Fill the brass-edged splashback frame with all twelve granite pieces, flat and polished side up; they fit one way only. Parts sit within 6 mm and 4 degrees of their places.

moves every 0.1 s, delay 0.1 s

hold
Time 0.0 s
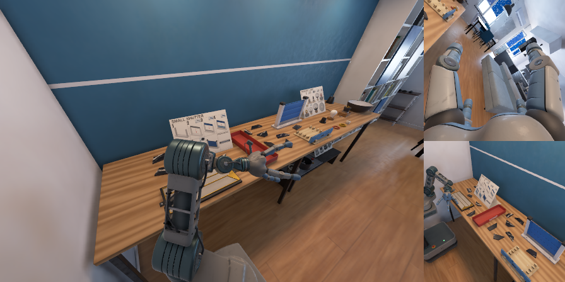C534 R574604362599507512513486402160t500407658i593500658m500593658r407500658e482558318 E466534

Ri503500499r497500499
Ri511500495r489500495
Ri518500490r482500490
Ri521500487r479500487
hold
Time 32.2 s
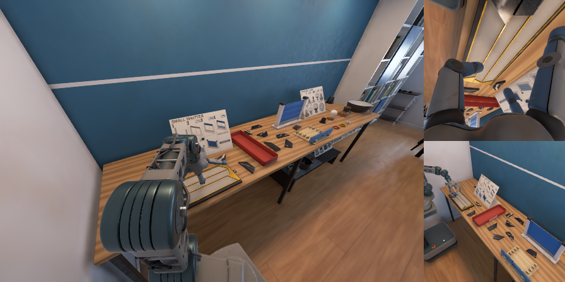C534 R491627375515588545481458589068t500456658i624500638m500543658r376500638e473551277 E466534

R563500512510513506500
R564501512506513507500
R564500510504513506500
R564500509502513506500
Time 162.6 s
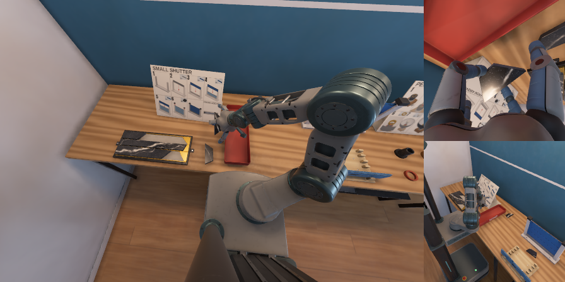C563 R502657357471585544405480474050t500466657i598500656m500535657r402500656e554547297 E506563

R440500471503470479500
R440499467501469478500
R442501465498468478500
R443504464496468477500
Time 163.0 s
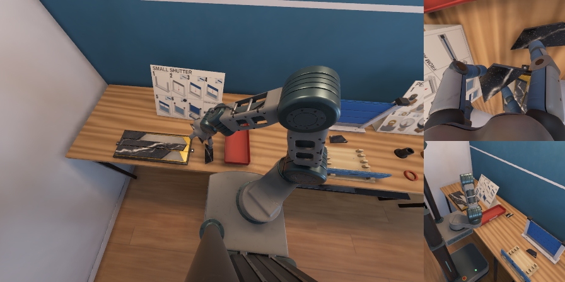C563 R477657343480591535426509434050t500466657i598500656m500535657r402500656e536550300 E506563

R443510465495468478500
R444517466494469481500
R452523471494472485500
R462526477495478489500
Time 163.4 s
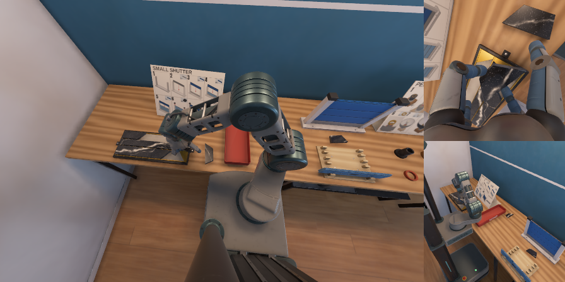C563 R453663328497598522468520407050t500466657i598500656m500535657r402500656e510559304 E506563

R474525485496485494500
R486520492498492498500
R495513497499496500500
R499507499
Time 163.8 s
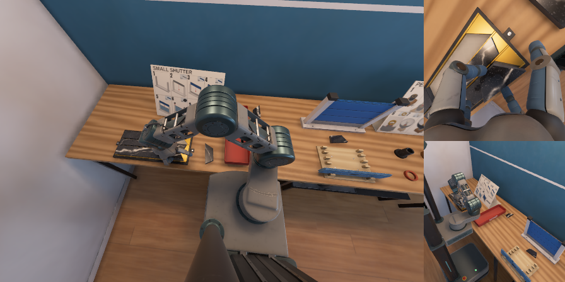C563 R444673323502599517489517402050t500466657i598500656m500535657r402500656e499565304 E506563

R500503500
hold
hold
hold
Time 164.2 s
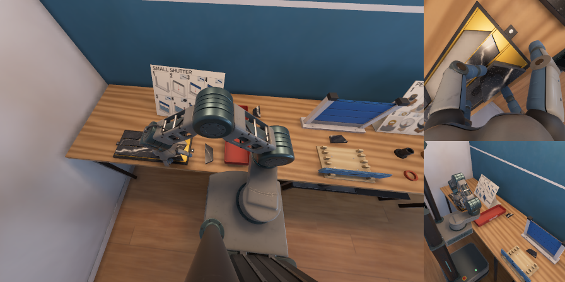C563 R443675323501599517490517402050t500466657i598500656m500535657r402500656e498566304 E506563

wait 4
R500500500t500507498i499500500m500489496
R500502500500500499500t500506499m500490497
R500505500t500505499i501500500m500491497r499500500
R500507501499500500500i503500499r498500499
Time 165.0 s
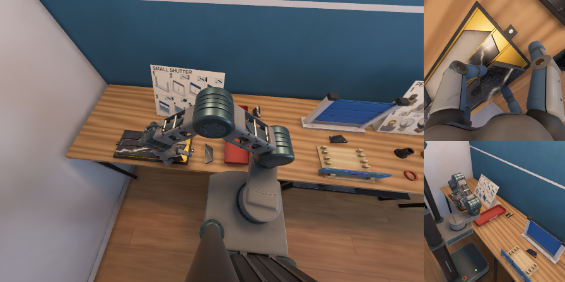C563 R444675323502599517490517402050t500465657i597500656m500535658r402500656e497566304 E506563

R499506501i504500498m500492498r496500498
R499503500t500504499i504500498m500493498r496500497
R498501499i504500497r495500497
R499500500i504500498r496500498
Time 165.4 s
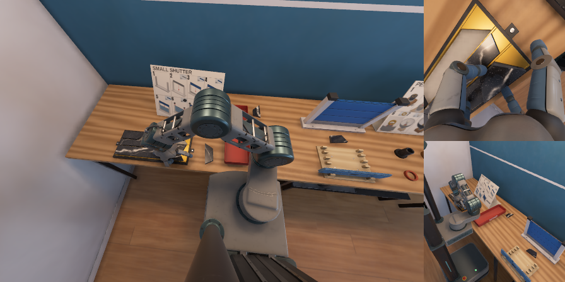C563 R443678323502599516490516402051t500465658i601500654m500535658r399500654e496567305 E506563

R500501501i504500498r496500498
R500502500
R500503500
R500503499i502500499r498500499
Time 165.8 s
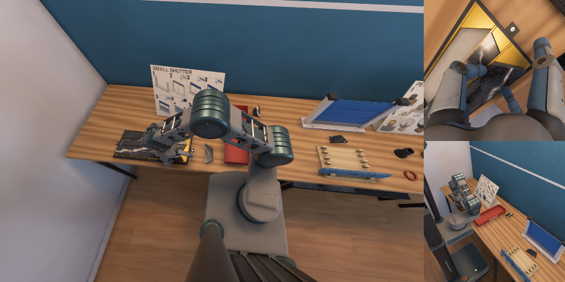C563 R443679323502599516490516402051t500465658i606500652m500535658r394500652e496568305 E506563

R501502498m500493498
R502502497
hold
R503502498t500504499m500496499
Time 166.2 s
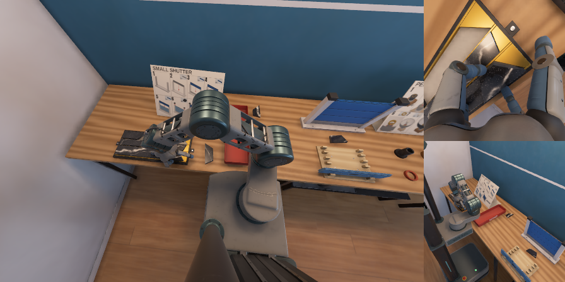C563 R443679323501599516489517402051t500464658i608500651m500535658r393500651e496568304 E506563

R502502498t500501500m500499500
Rt500499500m500502500
Rt500497500m500504500
Rt500495500m500506500
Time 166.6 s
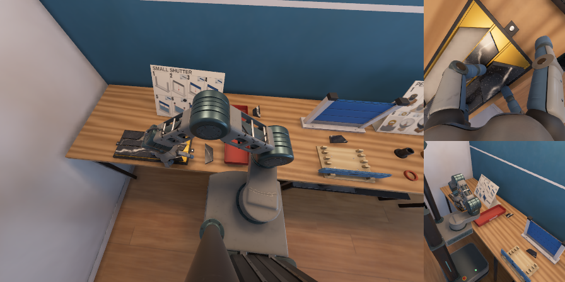C563 R443679322501599516489517402054t500463658i608500651m500536658r392500651e496568304 E506563

Rt500496500
hold
Rt500498500m500501500
hold
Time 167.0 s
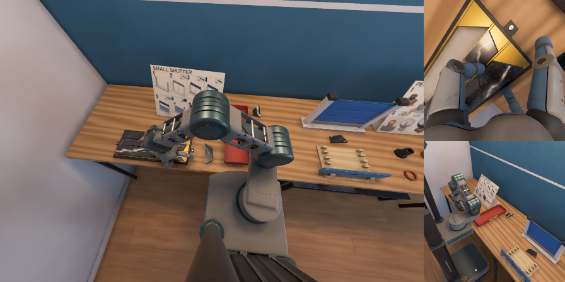C563 R443679322502599516490516402062t500460657i608500651m500541658r392500651e496568304 E506563

hold
R501499500t500498501
R501496500m500499500
R501488500t500500501i503500498r497500498
R501479500500501501500t500502500i509500493r491500493
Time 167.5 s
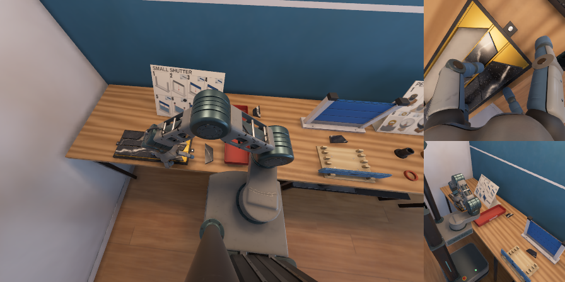C563 R444677322502599516489516402064t500458658i608500650m500540658r392500650e497567304 E506563

R505471501500504506500i512500491r488500491
R511468501499508512500t500501499i511500491r489500492
R522470502497514520500i508500494
R531477503494520525500i505500496r495500496
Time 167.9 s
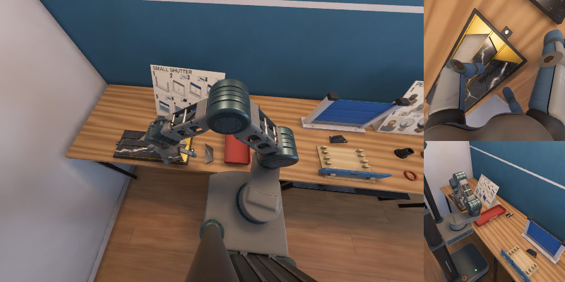C563 R448665323486598515475512404061t500460657i621500641m500540658r379500641e513557304 E506563

R538486504491526525500
R541493504489530522500i501500499r498500498
R542498504487532516500
R543500504486532509500
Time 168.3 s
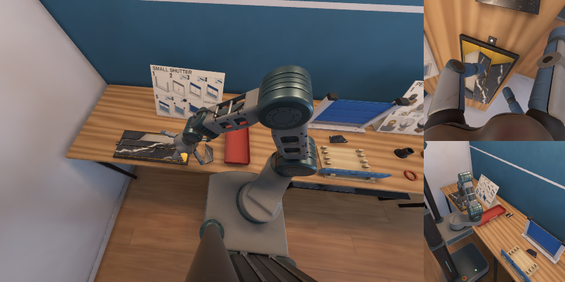C563 R464661324461591513438485423061t500460657i624500638m500540658r376500639e537549301 E506563

R542502505485532502500e528496492
R541504505485532497500
R539509504485531489500
R500500500500500500500
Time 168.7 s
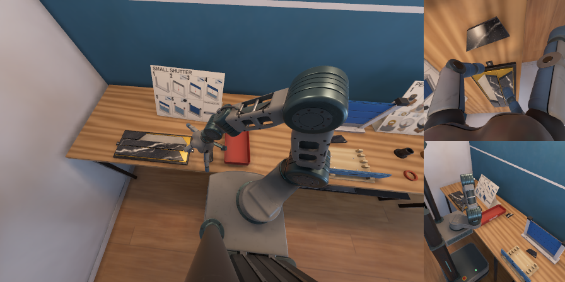C563 R482663326470595510410475465061t500460657i624500638m500540658r376500638e546548299 E506563

hold
R491497498
hold
hold
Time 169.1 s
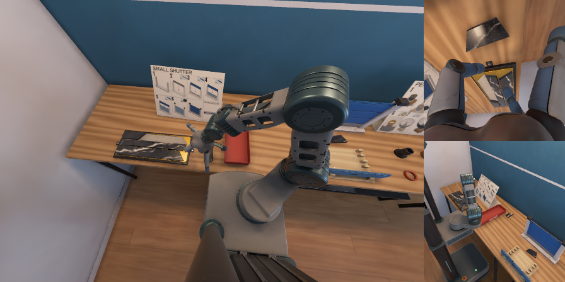C563 R478662325465593512415474454061t500460657i624500638m500540658r376500638e546548298 E506563

hold
R501501501500500499500
R502503504499502499500
R506507508497505496500
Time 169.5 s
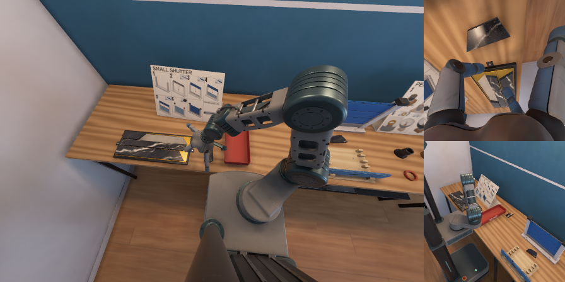C563 R478662326465593512415474455061t500460657i624500638m500540658r376500638e545548299 E506563

R511512511495508494500
R515517512493512491500
R519521511491516488500
R520522509492517486500
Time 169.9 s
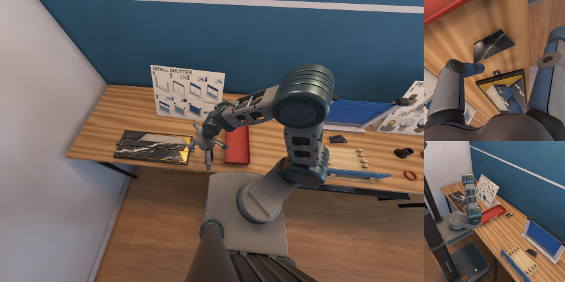C563 R485669331479598507405482473061t500459657i624500638m500540658r376500638e541551304 E506563

R520520506493517486500
R517515502495515488500
R512509498496511491500
R507505497498506495500
